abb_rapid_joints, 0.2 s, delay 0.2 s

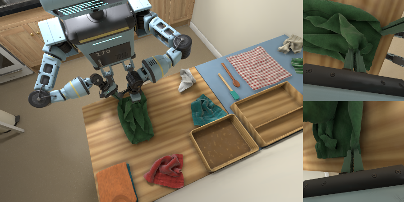R joints 89 41 -110 140 16 -67 121, 328 -61 824, 42 42 -80, -1 -88 -47, 4. L joints 113 24 -98 106 90 -71 -8, 434 18 913, -3 -20 -98, -100 1 3, 4. Torso joints 434. Base. Camera 888 6 1704, -45 13 -88, 37 93 -5
T_ROB_R: MoveAbsJ [88.8,40.6,-109.5,140.0,16.4,-67.1,120.8], vmax, fine, tool0;
T_ROB_R: g_MoveTo 3.9;
T_ROB_L: MoveAbsJ [112.6,23.6,-98.0,106.1,90.2,-70.7,-8.2], vmax, fine, tool0;
T_ROB_L: g_MoveTo 3.8;
Set_torso [434.4];
Set_base [0.0,0.0,0.0];

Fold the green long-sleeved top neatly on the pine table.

T_ROB_R: MoveAbsJ [88.8,40.6,-109.5,139.9,16.4,-67.1,120.8], vmax, fine, tool0;
T_ROB_R: g_MoveTo 6.1;
T_ROB_L: MoveAbsJ [115.5,27.5,-96.4,103.3,93.1,-75.0,-14.5], vmax, fine, tool0;
T_ROB_L: g_MoveTo 5.4;
Set_base [0.2,0.0,0.0];
